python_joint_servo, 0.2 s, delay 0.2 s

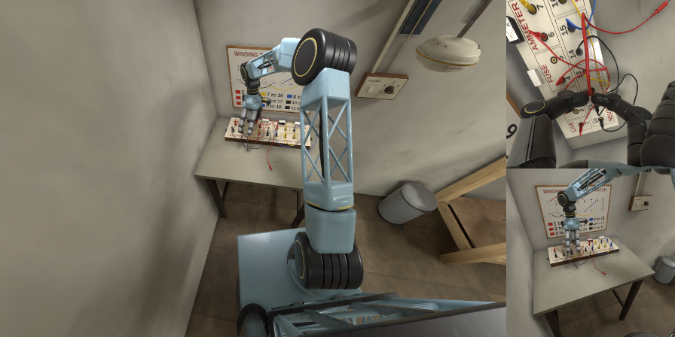R joints 6 46 24 77 -22 66 -124, 823 88 137, -8 -7 -99, -82 57 3, 3, tips 0 -15 159, 30 127 155, 0 11 161, -30 125 156. Torso joints 445. Base. Camera 13 195 787, 58 -7 -81, -12 -99 0
arm.servo_j([0.113, 0.802, 0.414, 1.353, -0.377, 1.158, -2.163])
arm.gripper.move(0.003)
arm.move_thumb(0.000, -0.015, 0.159)
arm.move_index(0.030, 0.127, 0.155)
arm.move_middle(0.000, 0.011, 0.161)
arm.move_ring(-0.030, 0.125, 0.156)
torso.move(0.445)
base.move(0.000, 0.000, 0.000)

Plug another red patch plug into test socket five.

arm.servo_j([0.100, 0.714, 0.398, 1.488, -0.309, 1.007, -1.933])
arm.gripper.move(0.000)
arm.move_thumb(0.000, 0.000, 0.149)
arm.move_index(0.030, 0.126, 0.155)
arm.move_middle(0.000, -0.011, 0.145)
arm.move_ring(-0.030, 0.124, 0.157)
base.move(0.000, 0.000, -0.001)
